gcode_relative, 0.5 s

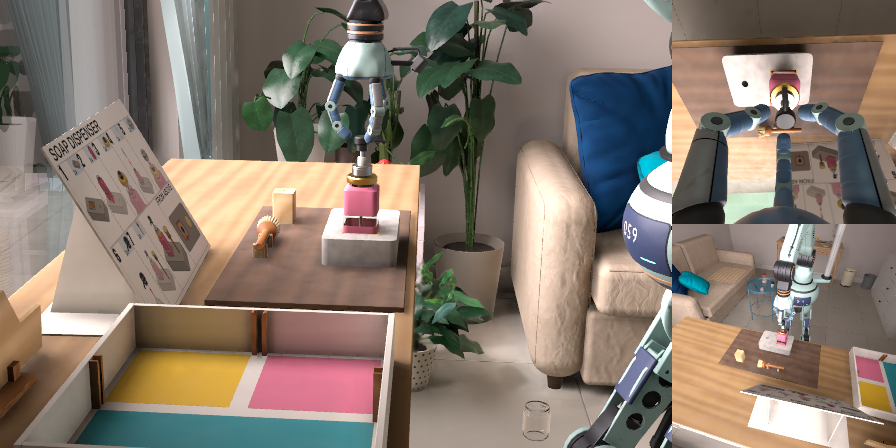R 491 -181 224, 1 1 -100, 75 67 1, 37, tips 0 -26 146, 23 14 146, -23 13 146. Base. Camera 874 1455 537, -19 -94 -27, -98 20 1

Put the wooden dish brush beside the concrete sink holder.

G91 G1 X54.8 Y-20.8 Z27.5 A10.2 B-5.2 C-15.1 S35.4
M100 (thumb) 0.0 -1.1 0.6
M100 (index) 0.8 0.8 1.2
M100 (middle) -1.2 0.7 1.2
